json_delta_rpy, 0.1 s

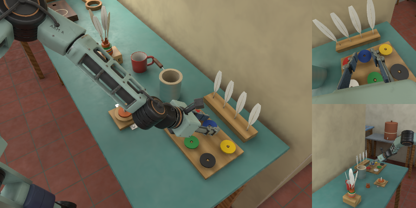R 646 351 65, 67 39 -63, 51 -86 1, 48. Base. Camera 504 -118 693, -5 65 -75, 100 7 0

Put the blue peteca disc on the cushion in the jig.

{"arm": {"position": {"x": -19.7, "y": 3.7, "z": 8.7}, "rotation": {"roll": 0.0, "pitch": -0.1, "yaw": 1.2}, "grip": 0.32}}
